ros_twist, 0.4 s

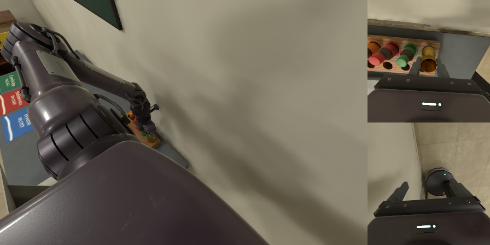R 155 -466 251, 0 0 -100, -100 0 0, 110. L 250 497 117, 0 0 -100, 1 -100 0, 38. Base. Head 48 54. Camera 101 55 802, 40 43 -81, 74 -67 0

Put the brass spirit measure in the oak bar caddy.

right_twist: {linear: {x: 0.000, y: 0.000, z: 0.000}, angular: {x: 0.00, y: 0.00, z: 0.00}}
right_gripper: {position: 0.110}
left_twist: {linear: {x: 0.000, y: -0.001, z: -0.021}, angular: {x: 0.00, y: 0.00, z: 0.00}}
left_gripper: {position: 0.033}
cmd_vel: {linear: {x: 0.000, y: 0.000}, angular: {z: 0.000}}
head: {pan: 0.00, tilt: 0.00}
